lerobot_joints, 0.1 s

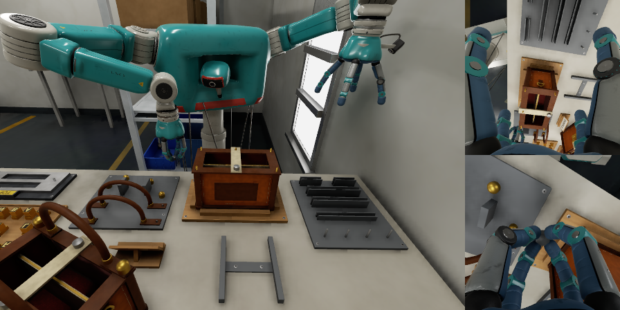R joints 80 68 -92 133 81 -70 33, 325 -238 938, 0 0 -100, 65 76 0, 11, tips 0 -12 123, 12 0 123, 0 12 123, -12 0 124. L joints 105 43 -83 67 -70 95 78, 549 173 1161, 0 0 -100, 84 54 0, 126, tips 0 72 124, 73 0 123, 0 -73 124, -73 0 123. Torso joints 492. Base. Camera 928 -299 1306, -78 34 -53, 39 92 3
{"right_j1.pos": 80.3, "right_j2.pos": 68.0, "right_j3.pos": -91.6, "right_j4.pos": 133.1, "right_j5.pos": 80.8, "right_j6.pos": -70.2, "right_j7.pos": 32.9, "right_grip.pos": 9, "right_thumb_x.pos": 0.0, "right_thumb_y.pos": -11.9, "right_thumb_z.pos": 123.1, "right_index_x.pos": 12.3, "right_index_y.pos": 0.0, "right_index_z.pos": 122.9, "right_middle_x.pos": 0.0, "right_middle_y.pos": 12.3, "right_middle_z.pos": 123.3, "right_ring_x.pos": -11.9, "right_ring_y.pos": 0.0, "right_ring_z.pos": 123.5, "left_j1.pos": 105.2, "left_j2.pos": 43.1, "left_j3.pos": -83.2, "left_j4.pos": 66.7, "left_j5.pos": -70.4, "left_j6.pos": 94.9, "left_j7.pos": 77.6, "left_grip.pos": 100, "left_thumb_x.pos": 0.0, "left_thumb_y.pos": 72.4, "left_thumb_z.pos": 123.6, "left_index_x.pos": 72.6, "left_index_y.pos": 0.0, "left_index_z.pos": 123.0, "left_middle_x.pos": 0.0, "left_middle_y.pos": -72.6, "left_middle_z.pos": 123.5, "left_ring_x.pos": -73.0, "left_ring_y.pos": 0.0, "left_ring_z.pos": 122.9, "t1.pos": 492.0, "forward.pos": 0.0, "left.pos": 0.0, "turn_left.pos": 0.0}

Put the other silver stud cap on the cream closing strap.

{"right_j1.pos": 85.7, "right_j2.pos": 64.9, "right_j3.pos": -87.5, "right_j4.pos": 130.7, "right_j5.pos": 88.9, "right_j6.pos": -74.0, "right_j7.pos": 33.2, "right_grip.pos": 0, "right_thumb_x.pos": 0.0, "right_thumb_y.pos": -2.6, "right_thumb_z.pos": 118.2, "right_index_x.pos": -0.8, "right_index_y.pos": 0.0, "right_index_z.pos": 115.7, "right_middle_x.pos": 0.0, "right_middle_y.pos": -1.4, "right_middle_z.pos": 115.7, "right_ring_x.pos": 2.1, "right_ring_y.pos": 0.0, "right_ring_z.pos": 115.9, "left_j1.pos": 105.1, "left_j2.pos": 43.1, "left_j3.pos": -83.2, "left_j4.pos": 66.7, "left_j5.pos": -70.4, "left_j6.pos": 94.9, "left_j7.pos": 77.6, "left_grip.pos": 100, "left_thumb_x.pos": 0.0, "left_thumb_y.pos": 72.5, "left_thumb_z.pos": 123.6, "left_index_x.pos": 72.3, "left_index_y.pos": 0.0, "left_index_z.pos": 123.8, "left_middle_x.pos": 0.0, "left_middle_y.pos": -72.2, "left_middle_z.pos": 123.7, "left_ring_x.pos": -72.3, "left_ring_y.pos": 0.0, "left_ring_z.pos": 123.2, "t1.pos": 492.0, "forward.pos": -0.2, "left.pos": 0.0, "turn_left.pos": 0.0}
